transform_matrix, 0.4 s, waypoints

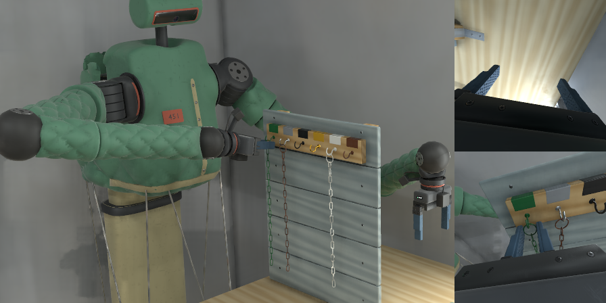R 485 40 1235, 0 98 -20, 100 0 0, 24. L 809 353 981, 0 0 -100, 0 100 0, 110. Camera 2022 -1320 1708, -76 60 -23, 63 77 -5
right matrix: 0.001 1.000 0.000 0.485 0.198 0.000 0.980 0.040 0.980 -0.001 -0.198 1.235; gripper: 0.024
left matrix: -1.000 0.001 -0.002 0.809 0.001 1.000 0.002 0.353 0.002 0.002 -1.000 0.981; gripper: 0.110

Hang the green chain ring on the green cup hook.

right matrix: -0.003 1.000 -0.001 0.485 0.042 0.001 0.999 0.041 0.999 0.003 -0.042 1.232; gripper: 0.019
left matrix: -1.000 0.000 -0.001 0.809 0.000 1.000 0.001 0.353 0.001 0.001 -1.000 0.981
